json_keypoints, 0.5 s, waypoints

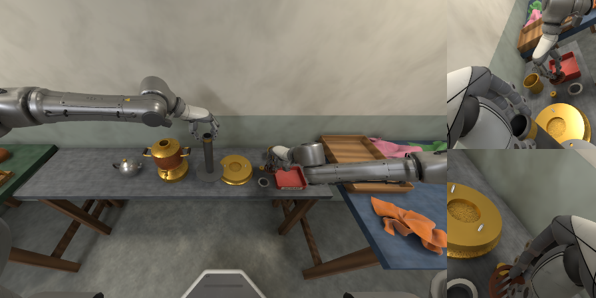R 599 -232 90, 6 3 -100, 90 43 6, 7, tips 16 37 134, 25 59 135, 6 61 136, -11 54 131. L 584 68 283, 3 -9 -99, -37 92 -10, 29, tips 16 -33 132, 28 -76 134, 5 -79 134, -12 -85 131. Base. Head 0 46. Camera 137 -1 685, 69 0 -72, 0 -100 0
{"right": {"points": [592.4, -235.6, 209.3, 587.1, -237.7, 88.7, 611.1, -226.2, 90.4], "thumb": [16.3, 37.0, 133.9], "index": [24.6, 58.8, 135.2], "middle": [5.9, 60.9, 135.7], "ring": [-11.2, 54.1, 130.9]}, "left": {"points": [580.4, 79.0, 402.2, 575.5, 90.0, 280.4, 593.5, 45.1, 285.3], "thumb": [15.8, -32.9, 132.4], "index": [27.5, -76.1, 134.5], "middle": [5.2, -79.1, 134.3], "ring": [-11.5, -85.2, 131.1]}, "base": [0.0, 0.0, 0.000], "head": [0.000, 0.800]}

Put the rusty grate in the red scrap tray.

{"right": {"points": [571.9, -328.2, 198.3, 569.3, -329.0, 77.9, 587.3, -320.4, 79.2], "thumb": [16.3, 50.0, 129.9], "index": [23.7, 52.5, 133.2], "middle": [6.0, 54.9, 132.7], "ring": [-11.2, 54.0, 131.0]}, "left": {"points": [580.0, 78.5, 403.9, 577.8, 82.8, 282.8, 590.4, 51.3, 286.3], "thumb": [20.6, -56.1, 123.2], "index": [24.8, -66.3, 132.6], "middle": [5.4, -68.8, 130.9], "ring": [-11.5, -85.4, 131.1]}, "base": [-0.1, 0.0, 0.000]}
